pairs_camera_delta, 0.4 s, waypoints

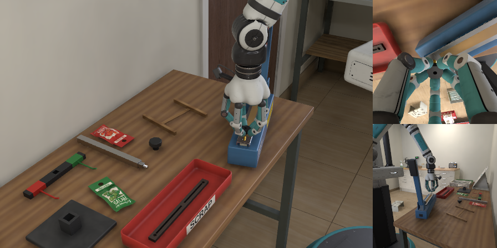R 146 10 1126, 3 84 54, 98 9 -19, 21, tips 0 -19 146, 18 -6 145, 11 16 146, -10 15 146, -17 -6 145. Base. Camera 731, -3 -84 -54

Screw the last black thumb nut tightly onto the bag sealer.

position x=+0 y=+11 z=+7 rotation rx=+0.0 ry=+0.0 rz=+0.1 grip=-15 thumb thumb_x=+0 thumb_y=+8 thumb_z=-4 index index_x=-8 index_y=+3 index_z=-4 middle middle_x=-6 middle_y=-9 middle_z=-5 ring ring_x=+7 ring_y=-9 ring_z=-6 little little_x=+9 little_y=+4 little_z=-5 | base forward=+0 left=+0 turn_left=+0.0
